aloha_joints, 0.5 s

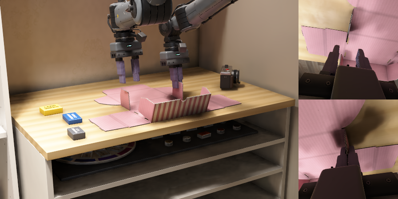R joints 37 -10 -9 26 -4 -76 18, 523 -99 53, -21 0 -98, -1 -100 0, 6. L joints 21 -7 -9 62 -16 -95 27, 492 110 111, -19 0 -98, -1 -100 0, 40. Torso joints 644. Base. Camera -918 840 527, 83 -47 -29, -50 -87 -1
[0.368, -0.122, -0.151, 1.080, -0.283, -1.653, 0.463, 0.43, 0.648, -0.170, -0.166, 0.461, -0.076, -1.329, 0.319, 0.07, 0.644, 0.000, 0.000, 0.000]

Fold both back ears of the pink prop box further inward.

[0.370, -0.122, -0.152, 1.076, -0.283, -1.650, 0.463, 0.43, 0.357, -0.089, -0.298, 0.964, -0.077, -1.325, 0.395, 0.00, 0.645, 0.000, 0.000, 0.000]
